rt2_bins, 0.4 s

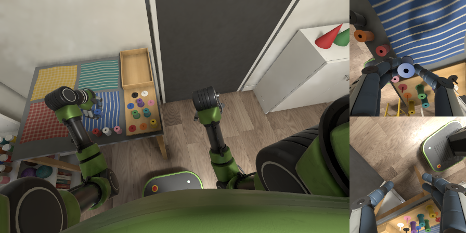R 418 -202 134, 0 0 -100, -87 50 0, 60, tips 0 -39 145, 12 38 146, -12 38 146. L 525 299 112, -1 0 -100, 90 -44 -1, 22, tips 0 19 144, 12 -20 146, -12 -20 146. Base. Camera 94 -11 808, 43 -8 -90, -18 -98 0

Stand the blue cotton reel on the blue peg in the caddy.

0 128 128 128 128 128 128 133 128 128 128 128 128 128 128 128 128 157 67 128 129 127 120 242 128 128 128 128 128 128 128 128 128 128 128 128
